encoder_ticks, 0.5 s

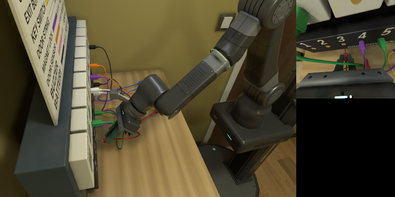R joints -12 39 87 -20 14 37, 711 58 69, 64 5 -77, -7 -99 -13, 13. Torso joints 475. Camera 746 486 643, -26 -69 -68, -96 29 7
1910,2495,3044,1821,2212,2466,13,475

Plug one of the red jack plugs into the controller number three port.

1908,2477,3027,1857,2246,2429,0,475
